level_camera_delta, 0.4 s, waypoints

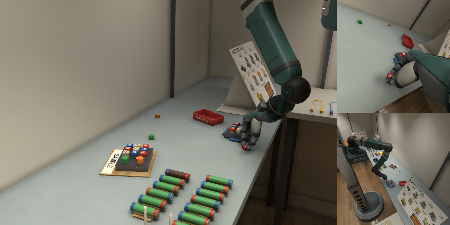R 248 409 926, -22 97 -8, -33 0 94, 4, tips 15 32 124, 16 60 126, 6 44 72. Base. Camera 426, 0 31 95, 100 -1 0

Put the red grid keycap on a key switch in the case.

R502502500495523518496t500505499i501495499m500500497 B500500500
